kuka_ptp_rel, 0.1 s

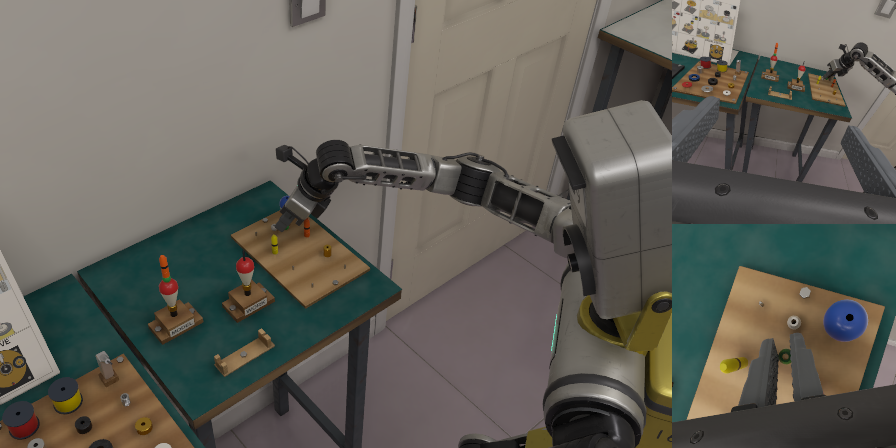R joints 77 35 -59 76 -125 84 35, 641 -240 49, 51 -1 -86, -3 -100 0, 13. L joints 129 128 -50 121 -35 88 -9, 160 374 322, 82 -53 -23, -54 -84 1, 110. Torso joints 236. Base. Camera 204 754 998, 23 -71 -66, -95 -32 1

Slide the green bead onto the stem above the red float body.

R: PTP_REL {A1 1.86, A2 -1.57, A3 0.09, A4 -0.42, A5 0.33, A6 1.86, A7 0.56}
R: GRIP(9.0)
